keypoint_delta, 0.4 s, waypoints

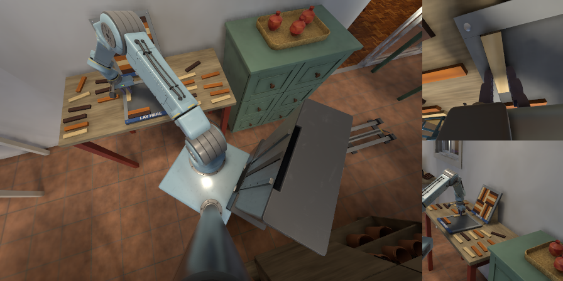R -493 653 556, 0 100 0, 96 0 28, 22. Camera 685, 0 93 37, 100 0 0

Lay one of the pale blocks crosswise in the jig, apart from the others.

R498500500486500499516500507
